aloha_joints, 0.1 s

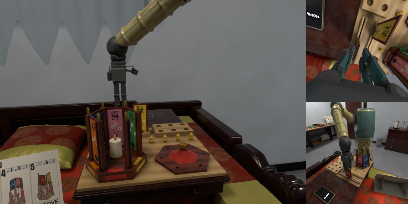R joints 114 11 30 65 -38 -59 -40, 948 -138 389, 0 0 -100, -91 41 0, 24. Torso joints 667. Base. Camera 166 191 599, 82 -52 -25, -54 -84 -1
[1.986, 0.189, 0.530, 1.135, -0.666, -1.035, -0.701, 0.21, 0.667, 0.000, 0.000, 0.000]

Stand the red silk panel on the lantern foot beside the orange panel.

[1.976, 0.187, 0.526, 1.136, -0.668, -1.021, -0.700, 0.21, 0.667, 0.000, 0.000, 0.000]
